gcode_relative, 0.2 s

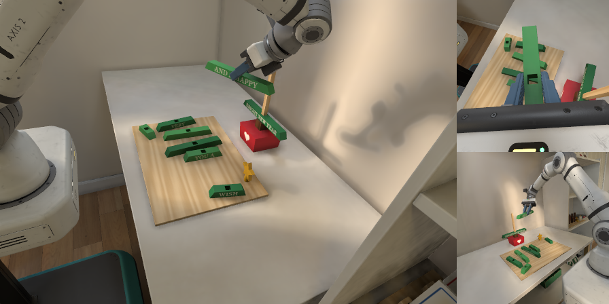R 604 17 280, -28 65 -71, 92 40 0, 26. Base. Camera 276 -553 529, 39 69 -61, 90 -43 9

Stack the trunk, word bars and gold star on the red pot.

G91 G1 X30.6 Y3.4 Z25.2 A-0.2 B0.1 C-11.3 S1.0
